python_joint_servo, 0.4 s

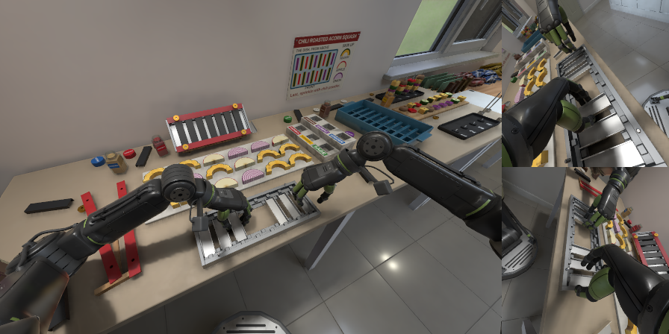R joints 62 56 -60 106 102 -73 -48, 424 -179 65, 3 -1 -100, -1 100 -1, 42, tips 14 18 124, 24 75 125, 6 75 125, -10 40 66, -22 39 59. L joints 45 38 -53 122 66 -74 4, 371 42 29, -8 -4 -100, -41 91 -1, 27, tips 16 -25 124, 24 -66 126, 6 -67 125, -10 -43 56, -22 -42 51. Torso joints 420. Base. Head 0 44. Camera 105 -1 513, 72 0 -70, 0 -100 0
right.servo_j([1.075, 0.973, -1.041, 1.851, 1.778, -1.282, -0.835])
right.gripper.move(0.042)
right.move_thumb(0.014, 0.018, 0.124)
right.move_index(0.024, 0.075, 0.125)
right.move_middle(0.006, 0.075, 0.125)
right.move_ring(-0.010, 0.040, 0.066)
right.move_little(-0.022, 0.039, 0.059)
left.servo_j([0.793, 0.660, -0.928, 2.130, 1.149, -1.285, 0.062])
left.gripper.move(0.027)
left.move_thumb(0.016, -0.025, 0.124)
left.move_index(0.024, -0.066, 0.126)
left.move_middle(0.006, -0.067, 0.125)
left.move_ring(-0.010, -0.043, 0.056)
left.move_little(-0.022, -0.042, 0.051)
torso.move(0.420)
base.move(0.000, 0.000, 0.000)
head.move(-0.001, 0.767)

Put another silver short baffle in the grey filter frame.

right.servo_j([1.075, 0.972, -1.041, 1.851, 1.778, -1.282, -0.835])
right.move_thumb(0.015, 0.018, 0.124)
right.move_middle(0.006, 0.076, 0.125)
right.move_ring(-0.010, 0.040, 0.065)
right.move_little(-0.021, 0.039, 0.058)
left.servo_j([0.776, 0.666, -0.953, 2.171, 1.054, -1.274, 0.073])
left.gripper.move(0.012)
left.move_thumb(0.016, -0.038, 0.121)
left.move_index(0.023, -0.059, 0.124)
left.move_middle(0.006, -0.060, 0.123)
left.move_little(-0.021, -0.042, 0.051)
